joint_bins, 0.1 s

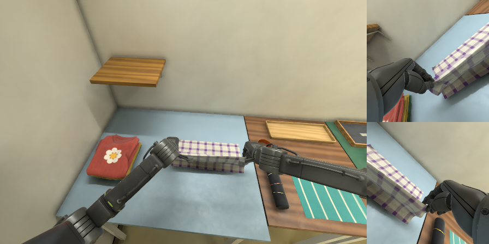R joints 65 55 -99 108 19 -52 83, 526 -216 118, 11 0 -99, 99 2 11, 0, tips 12 53 98, 18 40 105, 4 33 100, -11 39 103, -24 40 92. L joints 19 16 -40 104 -4 -76 44, 521 78 116, 10 0 -99, -99 -2 -10, 0, tips 13 -35 104, 18 -42 106, 4 -40 105, -11 -38 102, -23 -40 92. Torso joints 835. Base. Camera 133 6 706, 69 6 -72, 9 -100 0

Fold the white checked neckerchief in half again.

127 130 128 131 127 127 129 0 128 128 128 128 128 128 128 128 128 128 128 128 128 128 128 126 129 128 131 127 127 128 0 128 128 128 128 128 128 128 128 128 128 128 128 128 128 128 128 128 128 128
